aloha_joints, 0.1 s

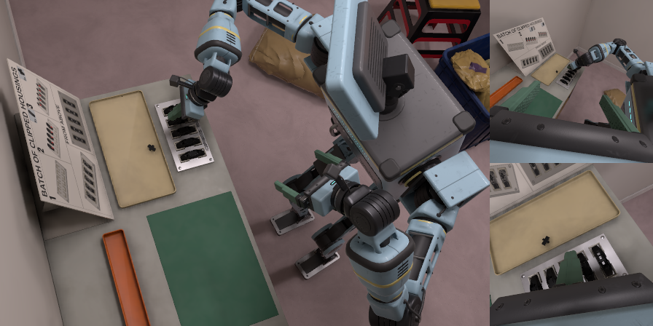R joints 109 71 -91 128 -130 81 85, 494 -360 81, 51 -22 -84, -40 -92 -1, 0. L joints 115 35 -33 110 -71 85 6, 414 79 458, 15 -83 -54, -98 -19 2, 110. Torso joints 411. Base. Camera 891 389 1515, -32 -32 -89, -86 49 13
[2.005, 0.604, -0.578, 1.914, -1.236, 1.487, 0.103, 1.00, 1.899, 1.234, -1.591, 2.230, -2.274, 1.409, 1.490, 0.00, 0.411, 0.000, 0.000, 0.000]

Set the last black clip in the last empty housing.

[2.004, 0.605, -0.578, 1.915, -1.235, 1.486, 0.103, 1.00, 1.890, 1.070, -1.565, 2.091, -2.248, 1.555, 1.681, 0.30, 0.411, 0.000, 0.000, 0.000]
